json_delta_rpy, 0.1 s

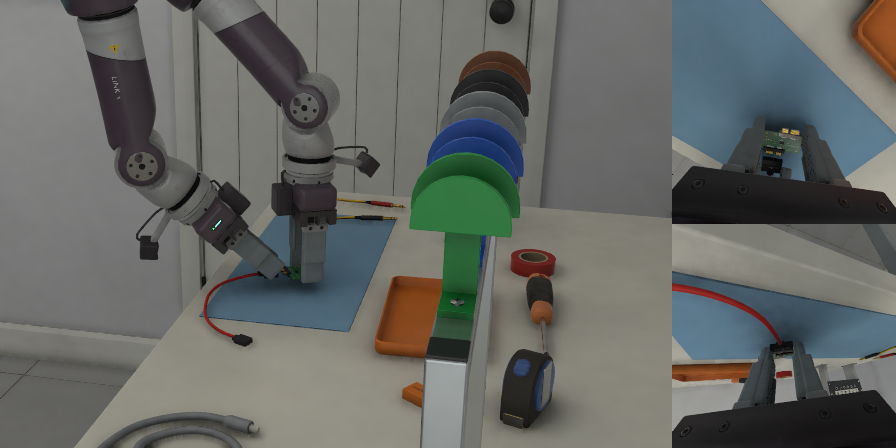R 526 74 36, 68 21 -70, -32 95 -3, 24. L 576 83 29, -2 0 -100, 32 -95 -1, 44. Camera 614 -1173 550, 0 94 -35, 100 1 2

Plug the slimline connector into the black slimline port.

{"right": {"position": {"x": 2.9, "y": 0.9, "z": 0.3}, "grip": 0.16}, "left": {"grip": 0.37}}
